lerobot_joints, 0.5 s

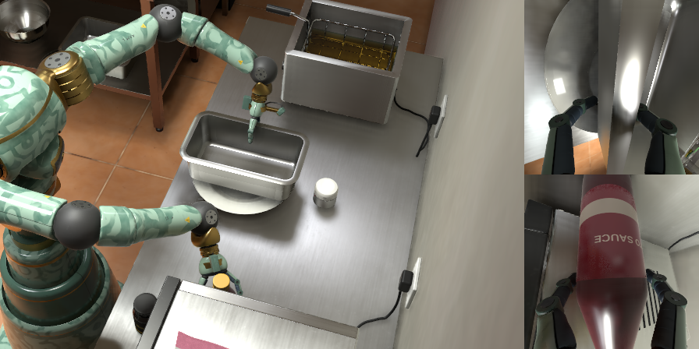R joints 103 -2 -124 65 65 -81 27, 552 -44 118, 56 -52 -64, 68 73 0, 63, tips 0 -38 97, 0 37 97. L joints 109 77 -124 74 -56 71 -90, 382 404 83, 8 -40 -91, 20 -89 41, 28, tips 0 20 96, 0 -19 97. Torso joints 367. Camera 885 -629 1365, -26 57 -78, 88 47 5
{"right_j1.pos": 103.1, "right_j2.pos": -1.8, "right_j3.pos": -124.0, "right_j4.pos": 64.7, "right_j5.pos": 64.8, "right_j6.pos": -81.4, "right_j7.pos": 27.2, "right_grip.pos": 76, "right_thumb_x.pos": 0.0, "right_thumb_y.pos": -37.6, "right_thumb_z.pos": 96.7, "right_index_x.pos": 0.0, "right_index_y.pos": 36.6, "right_index_z.pos": 97.2, "left_j1.pos": 109.3, "left_j2.pos": 76.5, "left_j3.pos": -123.5, "left_j4.pos": 74.2, "left_j5.pos": -55.7, "left_j6.pos": 71.0, "left_j7.pos": -90.2, "left_grip.pos": 33, "left_thumb_x.pos": 0.0, "left_thumb_y.pos": 19.6, "left_thumb_z.pos": 96.3, "left_index_x.pos": 0.0, "left_index_y.pos": -19.2, "left_index_z.pos": 96.8, "t1.pos": 367.0}

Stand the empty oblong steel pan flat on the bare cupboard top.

{"right_j1.pos": 103.1, "right_j2.pos": -1.8, "right_j3.pos": -124.0, "right_j4.pos": 64.7, "right_j5.pos": 64.8, "right_j6.pos": -81.3, "right_j7.pos": 27.2, "right_grip.pos": 48, "right_thumb_x.pos": 0.0, "right_thumb_y.pos": -11.8, "right_thumb_z.pos": 94.7, "right_index_x.pos": 0.0, "right_index_y.pos": -3.5, "right_index_z.pos": 87.1, "left_j1.pos": 108.9, "left_j2.pos": 76.4, "left_j3.pos": -123.6, "left_j4.pos": 74.2, "left_j5.pos": -55.5, "left_j6.pos": 70.5, "left_j7.pos": -90.3, "left_grip.pos": 20, "left_thumb_x.pos": 0.0, "left_thumb_y.pos": 13.6, "left_thumb_z.pos": 96.3, "left_index_x.pos": 0.0, "left_index_y.pos": -14.2, "left_index_z.pos": 96.8, "t1.pos": 367.0}
